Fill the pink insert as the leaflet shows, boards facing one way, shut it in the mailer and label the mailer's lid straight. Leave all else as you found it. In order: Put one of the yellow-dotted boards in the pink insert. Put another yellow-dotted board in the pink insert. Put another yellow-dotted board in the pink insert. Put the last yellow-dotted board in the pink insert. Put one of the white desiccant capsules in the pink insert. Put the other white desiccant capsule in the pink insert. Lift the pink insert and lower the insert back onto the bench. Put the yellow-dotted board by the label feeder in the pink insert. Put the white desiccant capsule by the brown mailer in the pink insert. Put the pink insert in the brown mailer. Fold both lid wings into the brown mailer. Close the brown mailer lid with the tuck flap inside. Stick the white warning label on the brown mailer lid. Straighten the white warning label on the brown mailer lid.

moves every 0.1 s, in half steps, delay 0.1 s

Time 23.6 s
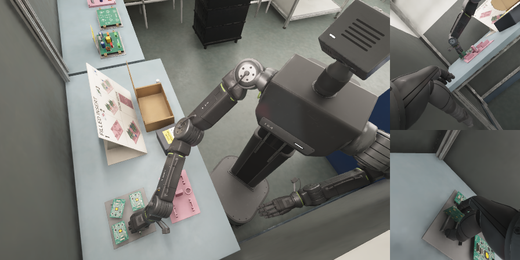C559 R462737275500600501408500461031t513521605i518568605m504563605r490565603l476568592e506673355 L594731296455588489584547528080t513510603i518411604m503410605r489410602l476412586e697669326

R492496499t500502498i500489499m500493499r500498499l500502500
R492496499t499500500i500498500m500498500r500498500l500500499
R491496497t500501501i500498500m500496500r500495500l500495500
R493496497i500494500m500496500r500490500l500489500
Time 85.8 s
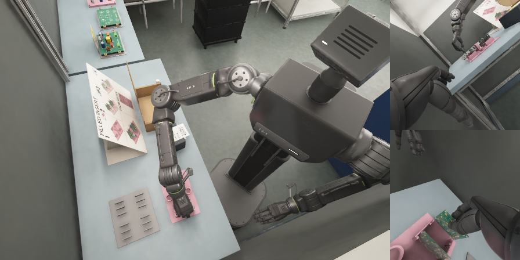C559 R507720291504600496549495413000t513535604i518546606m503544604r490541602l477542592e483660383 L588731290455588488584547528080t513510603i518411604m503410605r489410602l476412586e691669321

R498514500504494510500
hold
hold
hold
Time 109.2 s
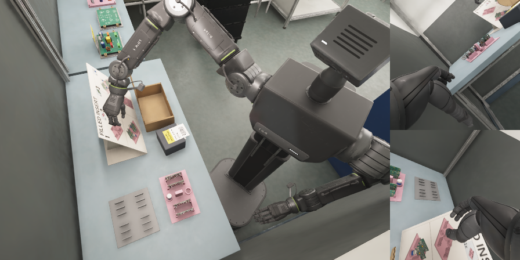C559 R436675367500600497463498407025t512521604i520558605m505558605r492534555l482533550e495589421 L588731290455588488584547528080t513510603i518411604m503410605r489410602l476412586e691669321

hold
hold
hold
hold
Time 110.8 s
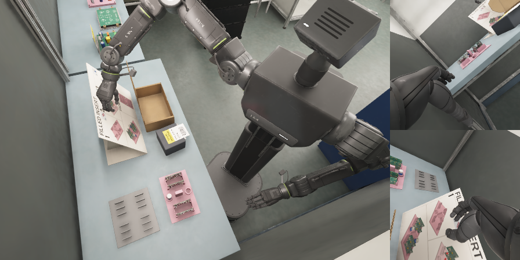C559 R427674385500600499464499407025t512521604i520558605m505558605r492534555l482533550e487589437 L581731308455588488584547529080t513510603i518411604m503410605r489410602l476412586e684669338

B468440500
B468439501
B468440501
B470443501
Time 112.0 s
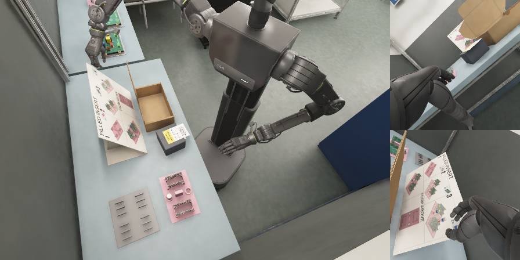C559 R402674443500600499464499407025t512521604i520558605m505558605r492534555l482533550e462588494 L556730366455588488584547529080t513510603i518411604m503410605r489410602l476412586e659669396

hold
hold
R499500504
hold
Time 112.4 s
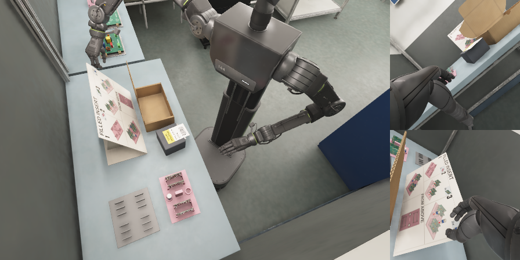C559 R402674442500600500464500407025t512521604i520558605m505558605r492534555l482533550e462588494 L557731365455588488584547529080t513510603i518411604m503410605r489410602l476412586e659669396

hold
hold
R520512535499508506500t500497500i500503500m500503500
R536528575498516514500t500494500i500506500m500506500
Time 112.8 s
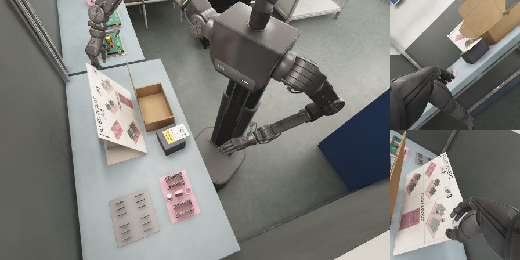C559 R402674442500600500464500407025t512521604i520558605m505558605r492534555l482533550e462588494 L557731365455588488584547529080t513510603i518411604m503410605r489410602l476412586e659669396

R549542610497522519500
R557546621497524521500
R560548622497524521500
R559548620497526521500
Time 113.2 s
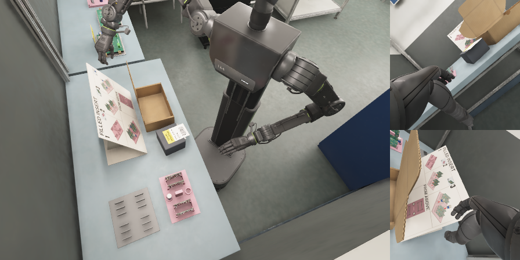C559 R408679457491600498455495411035t512515604i520563605m505564605r492534555l482533550e471589504 L556731365455588488584547529080t513510603i518411604m503410605r489410602l476412586e659669396

R555552619497526521500
R549554618497530519500
R535562610496534515500
R517566598496540511500
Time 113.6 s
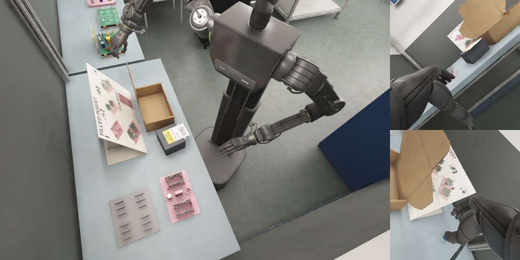C559 R416687477479598498444486419036t512515604i520564605m505564605r492534555l482533550e487598519 L557731365455588488584547529080t513510603i518411604m503410605r489410602l476412586e659669396

R491568572497544507500
R465566546496546501500
R438562516497546492500
R418556493496546488500
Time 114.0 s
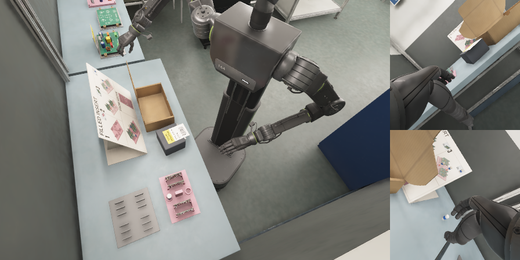C559 R416698491474596501427481434036t512515604i520564605m505564605r492534555l482533550e496612525 L557730366455588488584547529080t513510603i518411604m503410605r489410602l476412586e659669396

R402548471496544484500
R392544458495544483500
R387540449493544481500
R386540445493542481500
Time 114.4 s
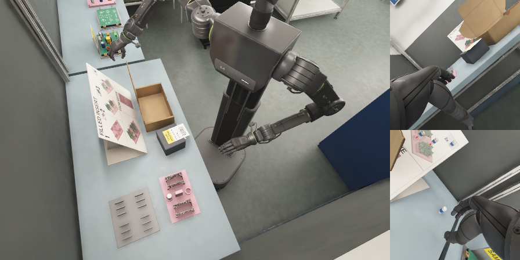C559 R402707489482598503412486455036t512515604i520564605m505564605r492534555l482533550e479616519 L557730366455588488584547529080t513510603i518411604m503410605r489410602l476412586e659669396

R390542442493542481500
R396546443493540483500
R415560450494534485500
R437572461494526487500
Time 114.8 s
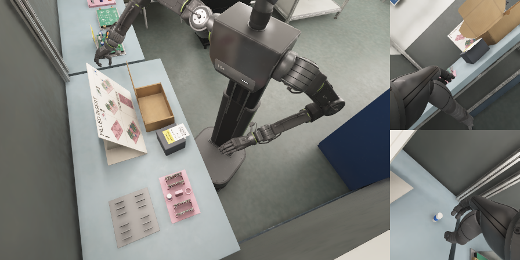C559 R383713481494600503403495477036t512515604i520564605m505564605r492534555l482533550e459619503 L557731365455588488584547529080t513510603i518411604m503410605r489410602l476412586e659669396

R460562474495516493500
R479538485497510496500
hold
hold
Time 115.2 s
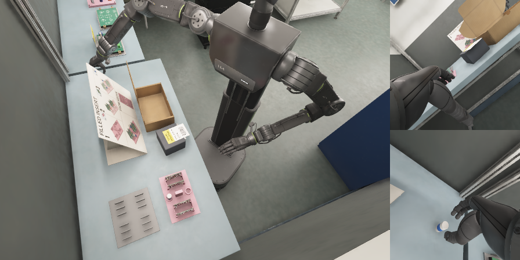C559 R375723476500600500401500488036t512515604i520564605m505564605r492534555l482533550e453631494 L556731365455588488584547529080t513510603i518411604m503410605r489410602l476412586e659669396

hold
R502500500
R500506500
R500522502
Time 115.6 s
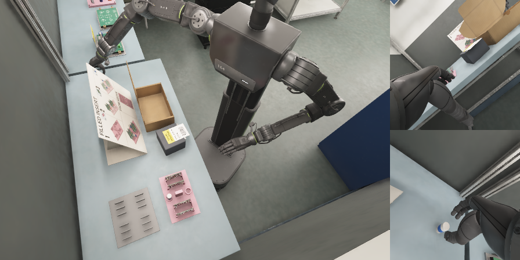C559 R375724476500600500401500489036t512515604i520564605m505564605r492534555l482533550e453632493 L557731365455588488584547529080t513510603i518411604m503410605r489410602l476412586e659669396

R498538502
R500548502
R500546500
R500530500
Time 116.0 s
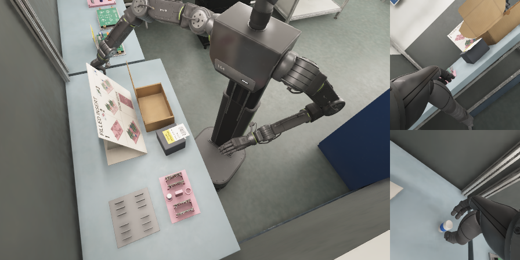C559 R375729476500600500401500489036t512515604i520564605m505564605r492534555l482533550e452636491 L557731365455588488584547529080t513510603i518411604m503410605r489410602l476412586e659669396

R500514500500500502500
hold
hold
hold
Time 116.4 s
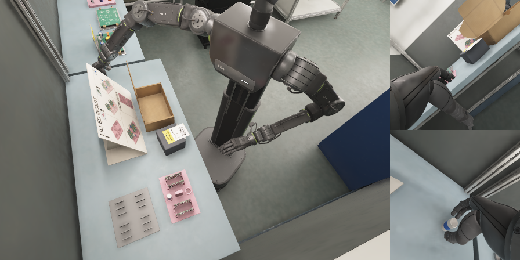C559 R374733476500600500401500489036t512515604i520564605m505564605r492534555l482533550e452639489 L556731365455588488584547529080t513510603i518411604m503410605r489410602l476412586e659669396

Rt501501500i500499500m500499500
Rt501505500i500495500m500495500
hold
Ri500496500m500495500
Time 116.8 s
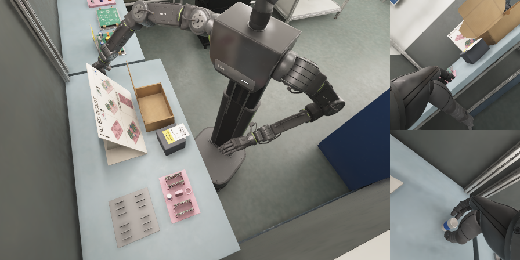C559 R374733476500600500401500489032t513517604i520561605m505561605r492534555l482533550e452639489 L556731365455588488584547529080t513510603i518411604m503410605r489410602l476412586e659669396

Rt500503500i500496500m500495500
Rt500503500i500496500m500495500
Ri500496500m500495500
Rt500503500i500496500m500495500
